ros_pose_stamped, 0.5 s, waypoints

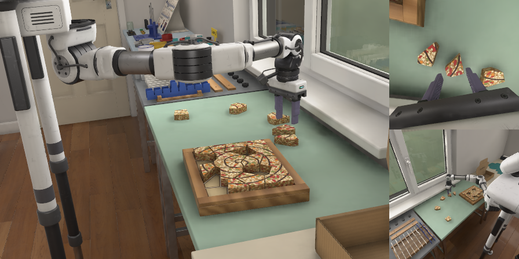R 833 -51 56, -1 0 -100, -38 92 0, 55. Base. Camera 321 -1262 542, 17 92 -37, 98 -21 -7
pose: {position: {x: 0.8326, y: -0.0507, z: 0.0557}, orientation: {x: 0.194, y: -0.981, z: -0.001, w: 0.003}}
gripper: {position: 0.0549}
base: {forward: 0.0000, left: 0.0000, turn_left: 0.000}

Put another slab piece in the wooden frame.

pose: {position: {x: 0.8327, y: -0.0503, z: 0.0301}, orientation: {x: 0.192, y: -0.981, z: 0.001, w: -0.001}}
base: {forward: 0.0001, left: 0.0000, turn_left: 0.000}
